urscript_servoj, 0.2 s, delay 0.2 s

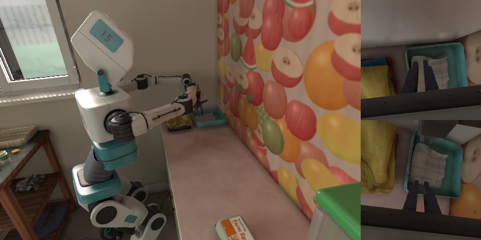R joints 91 -2 -92 48 -98 61 -18, 669 81 105, 41 27 -87, 88 -37 30, 14. L joints 95 14 -102 43 84 -72 -79, 722 206 105, 36 13 -92, 88 -37 30, 14. Torso joints 229. Base. Camera -131 -1003 701, 46 78 -43, 84 -53 -8
servoj([1.5827, -0.0416, -1.6060, 0.8434, -1.7021, 1.0676, -0.3091]) # right
rq_move(226) # right
servoj([1.6629, 0.2414, -1.7800, 0.7470, 1.4618, -1.2518, -1.3761]) # left
rq_move(227) # left
set_torso([0.229])
set_base([0.000, 0.000, 0.0000])

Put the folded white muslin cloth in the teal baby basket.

servoj([1.6424, -0.0041, -1.5763, 0.9104, -1.6700, 1.1350, -0.2856]) # right
servoj([1.7287, 0.2527, -1.7713, 0.7733, 1.4885, -1.3292, -1.3857]) # left
set_torso([0.228])
set_base([0.000, 0.000, 0.0002])
